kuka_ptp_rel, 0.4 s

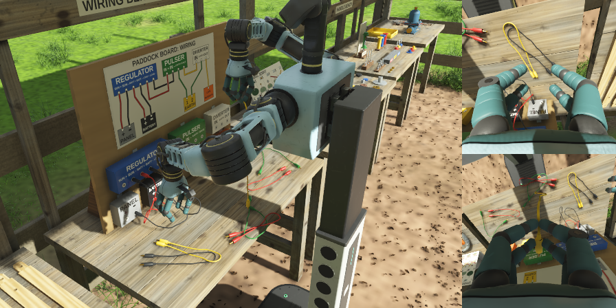R joints 113 3 -74 102 117 -100 32, 271 73 508, 0 0 -100, 29 96 0, 0, tips 19 -8 129, 19 7 129, -19 11 130, -19 -12 131. L joints 69 108 -92 134 78 -66 -72, 296 402 236, 7 -1 -100, 17 99 0, 35, tips 19 26 131, 19 -26 131, -19 -26 131, -19 26 131. Torso joints 857. Base. Camera -411 1101 992, 50 -71 -49, -82 -57 -2

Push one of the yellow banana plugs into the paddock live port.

L: GRIP(35.6)
